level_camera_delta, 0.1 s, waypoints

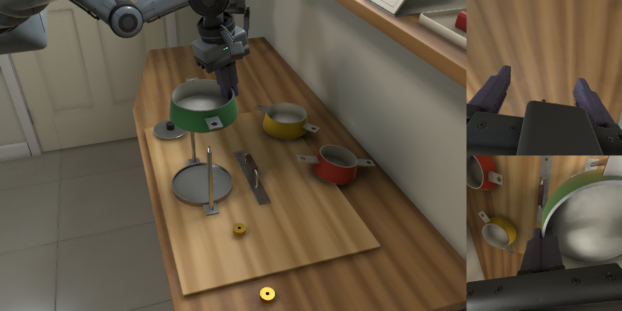R -7 430 777, 17 98 10, -82 19 -54, 4. L -8 554 1395, 0 100 0, 99 0 -11, 94. Base. Camera 673, 0 61 79, 100 0 0

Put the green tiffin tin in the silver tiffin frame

R490543500500501501496 L500499500500501500500 B500500500
